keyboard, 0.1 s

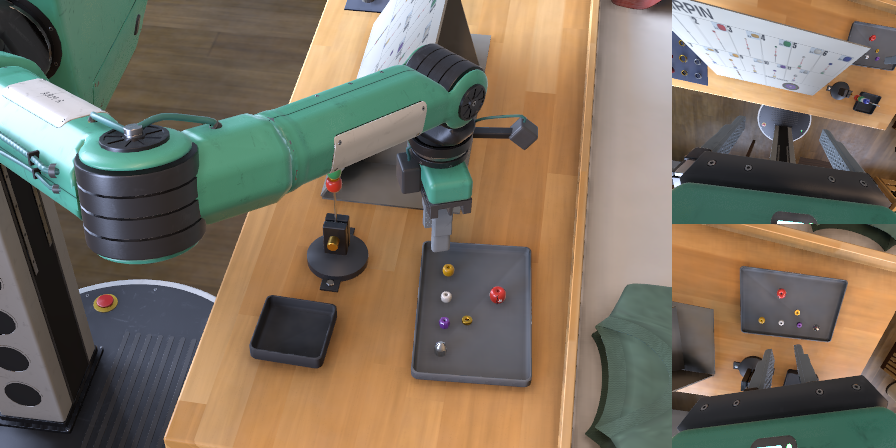R 86 916 930, 0 100 0, 18 0 -98, 30. L -29 682 1262, 0 100 0, -16 0 -99, 110. Camera 1901, -2 70 72, 100 3 0

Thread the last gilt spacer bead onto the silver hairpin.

R> d11 f18 s9
